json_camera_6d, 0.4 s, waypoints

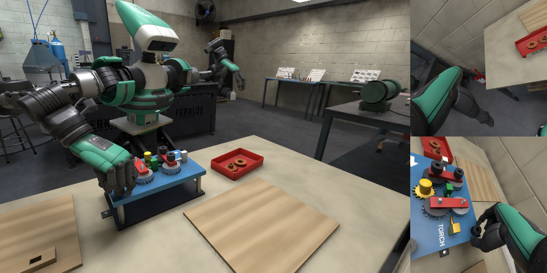R -196 118 450, -3 93 37, 100 5 -6, 17, tips 15 24 125, 16 69 125, 7 44 74, -10 40 66, -22 39 60. L 126 -249 1005, -2 93 36, -84 -21 50, 96, tips 15 12 123, 21 -106 124, 4 -106 125, -13 -107 122, -28 -104 102. Base. Camera 383, 3 -93 -36
{"right": {"position": [-0.196, 0.118, 0.450], "rotation": [0.072, -0.363, 0.929, 0.997, 0.051, -0.057], "gripper": 0.017, "thumb": [0.015, 0.024, 0.125], "index": [0.016, 0.069, 0.125], "middle": [0.007, 0.044, 0.074], "ring": [-0.010, 0.040, 0.066], "little": [-0.022, 0.039, 0.060]}, "left": {"position": [0.126, -0.249, 1.005], "rotation": [-0.538, 0.293, -0.790, -0.842, -0.213, 0.495], "gripper": 0.096, "thumb": [0.015, 0.012, 0.123], "index": [0.021, -0.106, 0.124], "middle": [0.004, -0.106, 0.125], "ring": [-0.013, -0.107, 0.122], "little": [-0.028, -0.104, 0.102]}, "base": [0.000, 0.000, 0.000]}

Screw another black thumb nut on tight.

{"right": {"position": [-0.196, 0.119, 0.450], "rotation": [0.072, -0.362, 0.929, 0.997, 0.050, -0.057], "gripper": 0.010, "thumb": [0.015, 0.030, 0.125], "index": [0.015, 0.065, 0.125], "middle": [0.007, 0.044, 0.074], "ring": [-0.010, 0.040, 0.066], "little": [-0.021, 0.039, 0.059]}, "left": {"position": [0.126, -0.249, 1.005], "rotation": [-0.538, 0.293, -0.790, -0.842, -0.213, 0.495], "gripper": 0.096, "thumb": [0.015, 0.012, 0.123], "index": [0.021, -0.106, 0.124], "middle": [0.004, -0.106, 0.125], "ring": [-0.013, -0.107, 0.122], "little": [-0.028, -0.104, 0.102]}, "base": [0.000, 0.000, 0.000]}
